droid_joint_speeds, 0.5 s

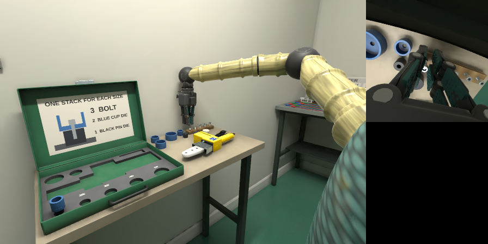R joints 134 58 40 84 -67 -83 30, 775 -559 867, 1 0 -100, -26 -97 0, 12. Torso joints 406. Base. Camera 202 214 1142, 59 -76 -28, -79 -61 -2

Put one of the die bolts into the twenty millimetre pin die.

[0.08, -0.12, 0.06, 0.25, 0.08, -0.01, 0.33, 1.00, 0.000, 0.000, 0.000, 0.000]
